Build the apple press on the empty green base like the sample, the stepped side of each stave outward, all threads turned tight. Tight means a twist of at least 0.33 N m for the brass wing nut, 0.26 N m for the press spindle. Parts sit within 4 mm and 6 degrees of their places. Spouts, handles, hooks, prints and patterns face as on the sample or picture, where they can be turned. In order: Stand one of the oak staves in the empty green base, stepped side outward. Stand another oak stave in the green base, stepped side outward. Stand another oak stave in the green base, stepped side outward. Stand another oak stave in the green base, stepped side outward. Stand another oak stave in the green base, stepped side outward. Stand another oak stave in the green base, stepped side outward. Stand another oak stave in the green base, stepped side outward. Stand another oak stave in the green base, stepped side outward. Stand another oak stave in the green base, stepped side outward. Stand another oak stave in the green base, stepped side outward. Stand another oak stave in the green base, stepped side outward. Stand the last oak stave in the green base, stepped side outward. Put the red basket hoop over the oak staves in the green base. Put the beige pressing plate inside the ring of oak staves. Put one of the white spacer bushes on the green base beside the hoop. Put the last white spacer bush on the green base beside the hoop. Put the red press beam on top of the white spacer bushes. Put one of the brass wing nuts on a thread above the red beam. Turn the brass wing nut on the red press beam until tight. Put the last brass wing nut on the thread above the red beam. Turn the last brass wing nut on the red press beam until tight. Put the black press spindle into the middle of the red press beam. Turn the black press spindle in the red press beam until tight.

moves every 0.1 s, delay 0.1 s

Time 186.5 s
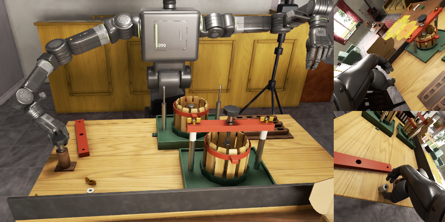C528 R389657474500600500599500484033t515523625i524571625m506571625r490540566l478539560e379580543 L638577491500600500519500598019t515471625i524436626m507436626r490460566l479461560e642554587

R500508500t500506500i500496500m500495500
Ri500496500m500495500
Rt500505500i500496500m500495500
Rt500505500i500496500m500495500
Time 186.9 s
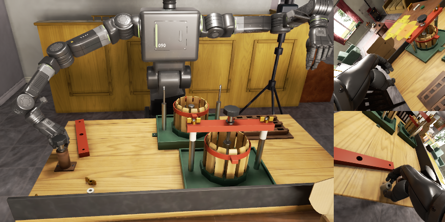C528 R389661474500600500599500484024t515528625i524568625m506566625r490540566l478539560e380583542 L638577491500600500519500598019t515471625i524436626m507436626r490460566l479461560e642554587

Ri500496500m500495500
Rt500500499i500496500m500499500
Ri500496500
Ri500495500
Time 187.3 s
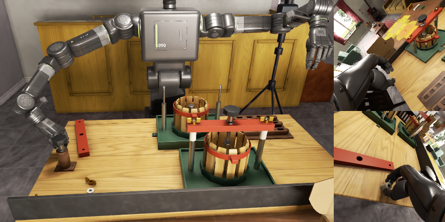C528 R389661474500600500599500484018t515530625i524563625m506563626r490540566l478539560e380582542 L638577491500600500519500598019t515471625i524436626m507436626r490460566l479461560e642554587

Rt500501500i499500500m500498499
Rt501508498i499499499m500496498r500500498l501500499
Rt501511497i499498498m500495498r500500497l501500497
R500499500t501509498i500497499m500496499r500500497
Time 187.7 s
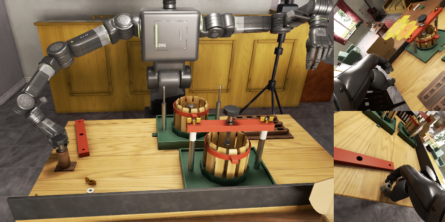C528 R389661474500600500599500484017t515530624i523562625m506562625r490540566l478539560e380582542 L638577491500600500519500598019t515471625i524436626m507436626r490460566l479461560e642554587

R500493500t500509498i500495499m500495498r500500497l501500497e498494500
R500485500t500510498m500494498r500500497e495489503
R502474501r500500497l501501498
R507468503t501511497i499495498m500494498r500500497l500500498
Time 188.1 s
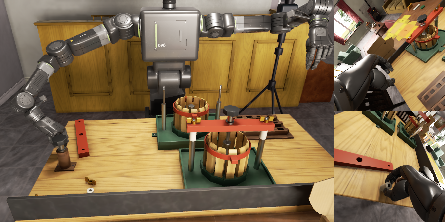C528 R389659474500600500599500484015t515531624i524561625m506562625r490540562l479539556e379580542 L638577491500600500519500598019t515471625i524436626m507436626r490460566l479461560e642554587

R515464505500499500500l500500498
R525464509r500501497l500500498
R539467513500498499500
R551469517500497499500
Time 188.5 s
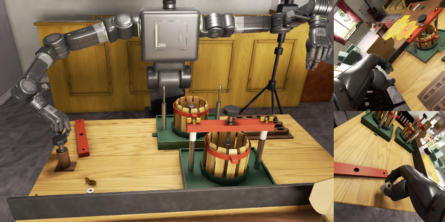C528 R395645476499600500599501485015t515531624i524561625m506562625r490540559l479540553e375573548 L638577491500600500519500598019t515471625i524436626m507436626r490460566l479461560e642554587

R557471520500496500500t501512497m500493498r500501498l500501499
R558471520500496500500
R558472520501496499500t501513496i499494498m500492497l500501499
R558472520501496499500t501512497i499495499m499493497r499501499l500501499
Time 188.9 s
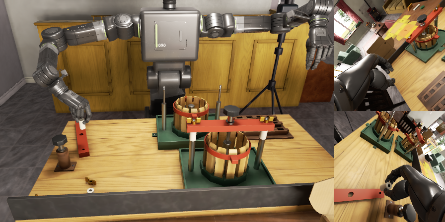C528 R417633484499600499599501489015t515531624i524561625m506562626r490541557l478540552e371568555 L638577491500600500519500598019t515471625i524436626m507436626r490460566l479461560e642554587

R557472519500496499500t501511497m499494497e501494494
R557472519500497499500r499501499
R557472520501497499500i499494498m500494497
R558472520501496499500r500501500
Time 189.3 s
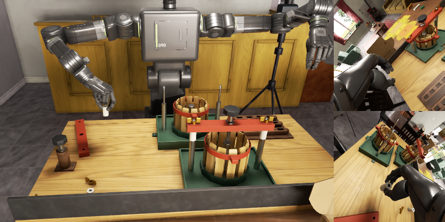C528 R440621492499600500600501495015t515531624i524561625m506561625r490542556l478541551e372566552 L638577491500600500519500598019t515471625i524436626m507436626r490460566l479461560e642554587

R557471519500496499500
R556472519500497500500i499495499
R557472520500497500500
R557472520500497499500e529500456
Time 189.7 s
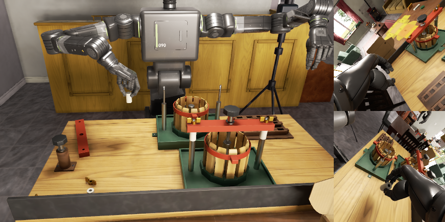C528 R465610500500600500600500500015t515531624i524561625m506561625r490543556l478542551e377568541 L638577491500600500519500598019t515471625i524436626m507436626r490460566l479461560e642554587

R556472519501497499500e533496454
R553473518501497499500e538493455
R545478516500497499500
R534484513500498499500
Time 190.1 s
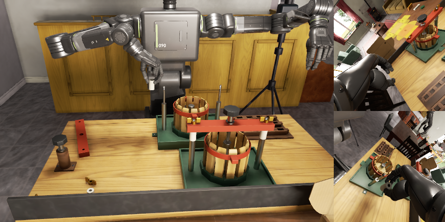C528 R488598508500600500600500505015t515531624i524561625m506561625r490543556l478542551e391567522 L638577491500600500519500598019t515471625i524436626m507436626r490460566l479461560e642554587

R520495508500499500500
R509504504500499500500
R502505502
R499502501500500499500
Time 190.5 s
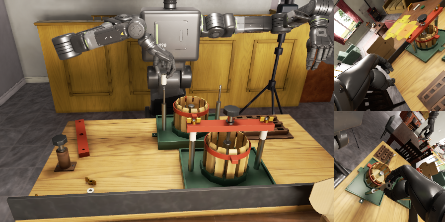C528 R499596512499600500600501507015t515531624i524561626m506561625r490543556l478542551e400566514 L638577491500600500519500598019t515471625i524436626m507436626r490460566l479461560e642554587

hold
hold
hold
hold
hold
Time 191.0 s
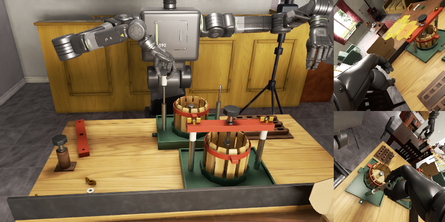C528 R499596512500600500600500507015t515531624i524561625m506561625r490543556l478542551e400567514 L638577491500600500519500598019t515471625i524436626m507436626r490460566l479461560e642554587

R498500500
hold
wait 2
R498499500502500499500
R498500500503500498500
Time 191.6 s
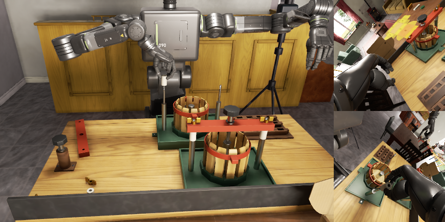C528 R499597512500600500600500507015t515531624i524561625m506561625r490543556l478542551e399567514 L638577491500600500519500598019t515471625i524436626m507436626r490460566l479461560e642554587

R498502500
R499504500501500499500
R499506500
R499507500
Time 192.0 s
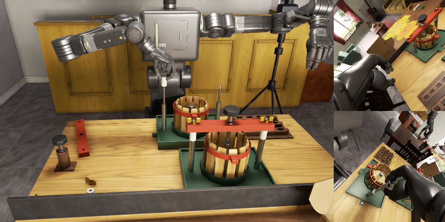C528 R498598512502600503600498507015t515531624i524561625m506561625r490543556l478542551e399568515 L638577491500600500519500598019t515471625i524436626m507436626r490460566l479461560e642554587

R498506501
R498506501
hold
R499501500
